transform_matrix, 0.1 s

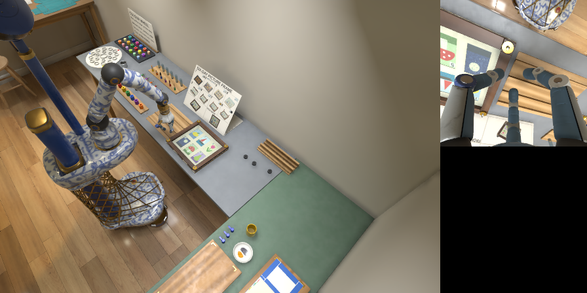R 404 -77 924, 0 0 -100, 1 100 0, 36, tips 0 -26 146, 22 13 147, -23 13 146. Base. Camera 67 -1133 2186, 33 49 -81, 82 -57 0
matrix: -1.000 0.011 -0.004 0.404 0.011 1.000 -0.001 -0.077 0.004 -0.001 -1.000 0.924; gripper: 0.036; thumb: 0.000 -0.026 0.146; index: 0.022 0.013 0.147; middle: -0.023 0.013 0.146
base: 0.000 0.000 0.000

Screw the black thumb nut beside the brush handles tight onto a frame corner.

matrix: -1.000 0.001 -0.007 0.404 0.001 1.000 0.008 -0.018 0.007 0.008 -1.000 0.923; index: 0.023 0.013 0.147; middle: -0.023 0.014 0.147
